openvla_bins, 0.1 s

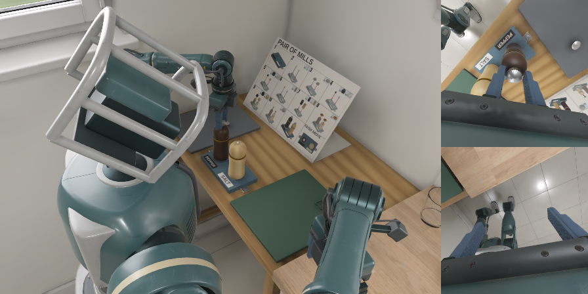R 193 235 728, -2 75 66, 32 63 -71, 110. L 3 -82 1313, -2 75 66, 43 -59 68, 32. Base. Camera 977, 2 -75 -66

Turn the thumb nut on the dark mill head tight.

128 128 128 128 128 128 255 128 128 128 128 128 128 48 128 128 128
